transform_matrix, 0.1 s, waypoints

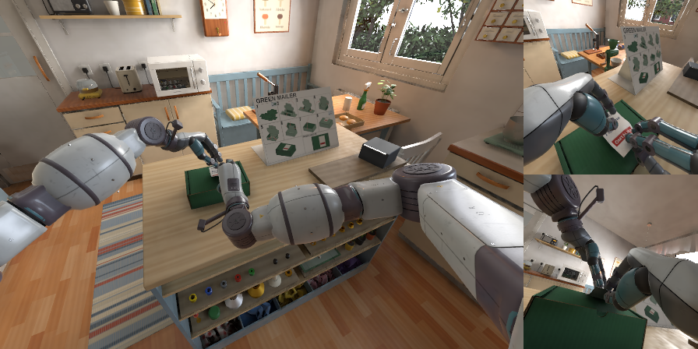R 797 -87 106, 88 3 -48, 47 -22 85, 0, tips 22 46 152, 30 62 154, 6 65 154. L 867 -73 117, -26 -53 -81, -90 43 0, 10, tips 22 -43 154, 30 -73 155, 6 -74 154. Base. Head -19 38. Camera 208 -28 551, 75 -26 -61, -33 -95 0
right matrix: 0.085 0.472 0.878 0.797 0.974 -0.223 0.026 -0.087 0.209 0.853 -0.479 0.106; gripper: 0.000; thumb: 0.022 0.046 0.152; index: 0.030 0.062 0.154; middle: 0.006 0.065 0.154
left matrix: -0.343 -0.904 -0.256 0.867 -0.730 0.428 -0.532 -0.073 0.591 0.005 -0.807 0.117; gripper: 0.010; thumb: 0.022 -0.043 0.154; index: 0.030 -0.073 0.155; middle: 0.006 -0.074 0.154
base: 0.000 0.000 0.000
head: -0.331 0.661

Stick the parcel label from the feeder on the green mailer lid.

right matrix: 0.084 0.472 0.877 0.798 0.974 -0.223 0.027 -0.087 0.209 0.853 -0.479 0.105; gripper: 0.001; thumb: 0.023 0.052 0.150; index: 0.030 0.058 0.153; middle: 0.006 0.062 0.153
left matrix: -0.339 -0.908 -0.245 0.868 -0.733 0.418 -0.537 -0.083 0.590 -0.002 -0.808 0.094; gripper: 0.011; thumb: 0.021 -0.042 0.154; index: 0.030 -0.074 0.154
head: -0.318 0.664
